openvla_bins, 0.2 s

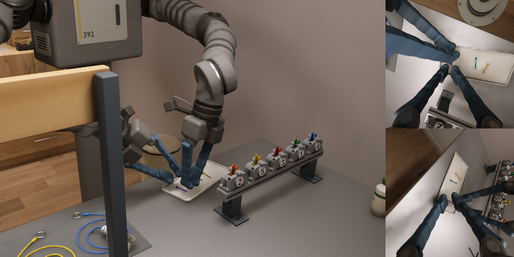R -48 107 846, 65 55 52, 74 -62 -27, 10. L -6 121 827, -21 91 35, 61 -15 77, 7. Camera 477, 3 -92 -39

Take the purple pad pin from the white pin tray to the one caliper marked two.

132 131 134 128 128 128 5 128 129 129 128 128 128 15
